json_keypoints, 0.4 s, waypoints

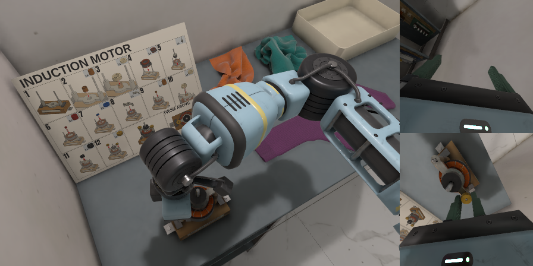R 469 -338 950, 0 1 -100, -24 97 1, 24. L 172 197 651, 63 -16 -76, 18 98 -6, 110. Base. Camera 400 -170 1507, 8 -54 -84, -99 -15 0
{"right": {"points": [469.0, -339.4, 1070.4, 474.6, -359.3, 950.2, 463.9, -317.0, 950.6]}, "left": {"points": [96.3, 215.7, 742.7, 183.1, 260.5, 647.5, 159.9, 132.8, 654.9]}, "base": [0.0, 0.0, 0.000]}

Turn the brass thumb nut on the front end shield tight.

{"right": {"points": [469.5, -340.6, 1070.5, 457.9, -355.1, 950.3, 481.8, -323.4, 950.7]}, "left": {"points": [96.6, 215.6, 743.0, 183.5, 260.4, 647.8, 160.2, 132.7, 655.2]}, "base": [-0.4, 0.4, 0.000]}
